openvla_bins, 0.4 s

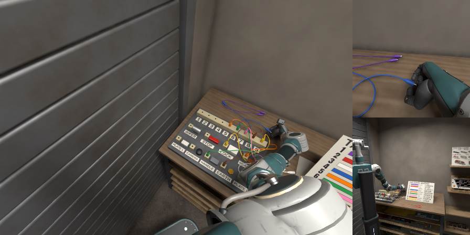R 531 80 873, -33 20 92, 77 -51 39, 11, tips 17 28 106, 17 66 108, 6 43 74, -10 41 66, -22 39 59. Base. Head -25 52. Camera 1594, 0 -61 -79

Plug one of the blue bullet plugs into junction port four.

132 117 106 128 128 128 31 128 128 128 128 128 128 128 128 128 128 128 128 128 128 128 128 128 128 128 128
